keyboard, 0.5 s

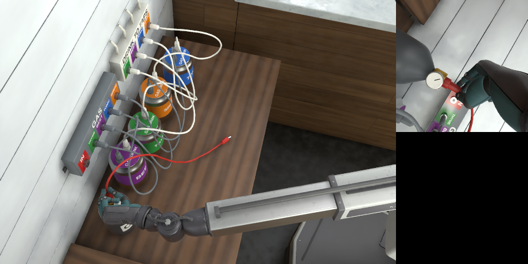R -262 1114 424, -50 18 85, -86 -1 -50, 4, tips 12 35 122, 23 57 122, 6 50 123, -8 29 64, -17 31 56. Base. Camera 2155, 0 87 49, 100 0 0

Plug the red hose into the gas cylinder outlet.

> r2 z27 thumb -7 -56 30 index 4 36 12 middle 3 44 15 ring 0 1 11 little -1 1 12
